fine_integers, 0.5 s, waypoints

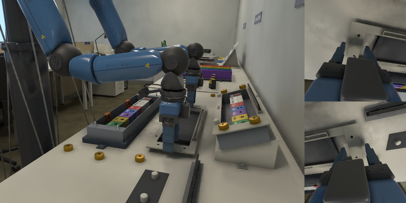R 550 -216 833, 0 0 -100, 0 -100 0, 60. L 552 210 833, -1 0 -100, -1 -100 0, 60. Base. Camera 664 -804 1118, -27 92 -27, 96 28 2
55015,-21594,83321,-31394,77,3,5995,55196,21001,83306,-31388,86,126,5963,0,0,0

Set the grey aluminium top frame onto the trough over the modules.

55015,-21594,82121,-31393,74,-23,4995,55196,21001,82106,-31389,186,93,4963,25,-26,0
